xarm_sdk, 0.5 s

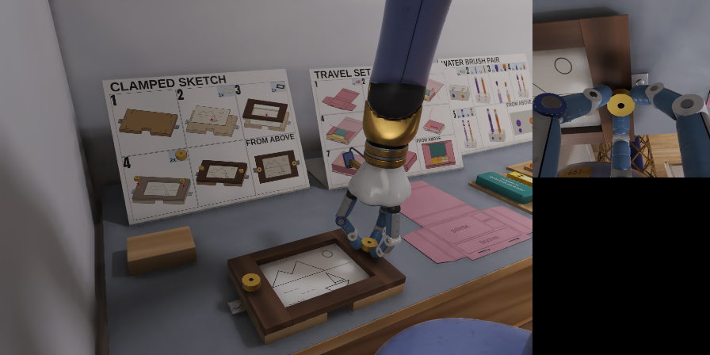R 382 -76 48, 1 0 -100, -65 -76 0, 20, tips 0 -19 146, 16 9 146, -15 8 146. Base. Camera 61 313 396, 78 -46 -43, -50 -86 1
arm.set_servo_cartesian([382.1, -75.9, 48.3, -179.8, -0.4, -40.6])
arm.set_gripper_position(122)
arm.move_thumb(0.0, -18.9, 145.7)
arm.move_index(15.9, 9.3, 145.7)
arm.move_middle(-15.0, 8.4, 145.9)
base.move(0.0, 0.0, 0.0)

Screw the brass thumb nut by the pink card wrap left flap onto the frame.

arm.set_servo_cartesian([382.0, -75.5, 48.4, -179.8, -0.2, -105.6])
arm.set_gripper_position(34)
arm.move_thumb(0.0, -6.9, 140.5)
arm.move_index(-0.1, 0.1, 137.6)
arm.move_middle(1.5, -1.2, 136.5)
base.move(0.0, -0.1, 0.0)
